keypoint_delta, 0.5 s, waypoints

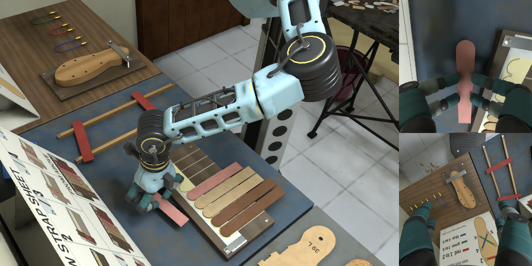R -254 441 969, 0 100 0, 24 0 -97, 112, tips 19 -66 131, 19 66 131, -19 66 131, -19 -66 131. L -53 752 499, -1 100 0, 67 1 74, 15, tips 19 15 109, 19 -16 109, -19 -16 109, -19 15 109. Base. Camera 1590, 5 72 69, 100 -6 0

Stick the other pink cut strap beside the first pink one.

R500500500 L569471544474499495528499507t500493496i500511493m500510494r500490494 B500500500
